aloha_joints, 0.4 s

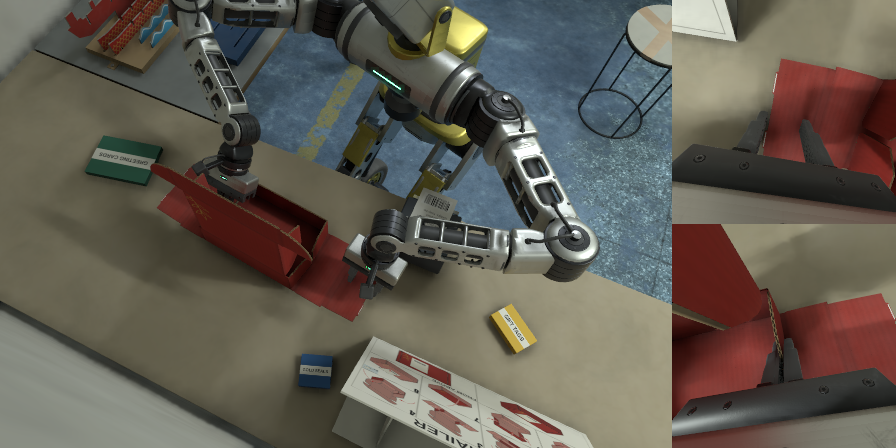R joints 109 38 -116 113 -120 56 -103, 518 -113 18, 60 12 -79, 20 -98 0, 3. L joints 102 59 -100 119 -93 79 -108, 420 220 16, 19 -5 -98, 19 -98 9, 46. Torso joints 227. Base. Camera 696 412 990, -31 -30 -90, -68 73 -1
[1.778, 1.030, -1.746, 2.077, -1.620, 1.382, -1.889, 0.42, 1.903, 0.658, -2.028, 1.974, -2.093, 0.986, -1.800, 0.02, 0.227, 0.000, 0.000, 0.000]

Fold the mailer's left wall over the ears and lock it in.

[1.770, 0.991, -1.743, 2.061, -1.618, 1.383, -1.865, 0.42, 1.874, 0.652, -2.046, 1.973, -2.144, 0.980, -1.766, 0.00, 0.225, 0.000, 0.000, 0.000]
